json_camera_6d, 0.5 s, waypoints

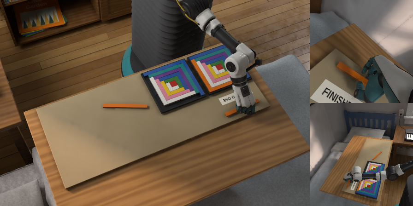R 368 21 1807, -5 51 86, 46 78 -44, 13, tips 18 27 106, 17 67 107, 7 44 74, -10 41 66, -22 39 60. Base. Camera 1563, 4 -51 -86
{"arm": {"position": [0.368, 0.021, 1.807], "rotation": [0.889, -0.372, 0.268, 0.456, 0.775, -0.437], "gripper": 0.013, "thumb": [0.018, 0.027, 0.106], "index": [0.017, 0.067, 0.107], "middle": [0.007, 0.044, 0.074], "ring": [-0.010, 0.041, 0.066], "little": [-0.022, 0.039, 0.060]}, "base": [0.000, 0.000, 0.000]}

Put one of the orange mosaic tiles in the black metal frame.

{"arm": {"position": [0.368, 0.021, 1.807], "rotation": [0.889, -0.372, 0.268, 0.456, 0.775, -0.437], "gripper": 0.004, "thumb": [0.018, 0.032, 0.106], "index": [0.018, 0.058, 0.108], "middle": [0.007, 0.044, 0.074], "ring": [-0.010, 0.041, 0.066], "little": [-0.021, 0.039, 0.060]}, "base": [0.000, 0.000, 0.000]}
